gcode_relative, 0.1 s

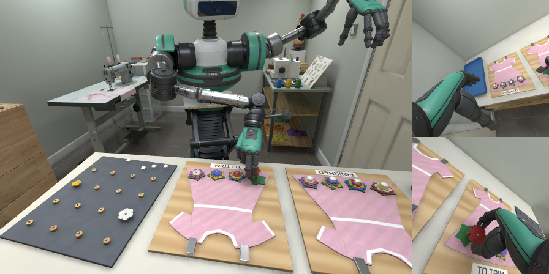R 544 61 855, 2 -1 -100, 89 -45 2, 44, tips 15 17 124, 24 75 126, 6 76 125, -10 43 56, -22 42 51. L 446 395 1221, 0 0 -100, -100 0 0, 96, tips 15 12 123, 21 -106 124, 4 -106 125, -13 -107 122, -28 -104 102. Base. Camera 1083 -152 1264, -89 10 -45, 13 99 -3

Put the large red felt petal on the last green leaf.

T1 G91 G1 X2.6 Y6.0 Z-4.0 A0.0 B0.0 C0.0 S29.0
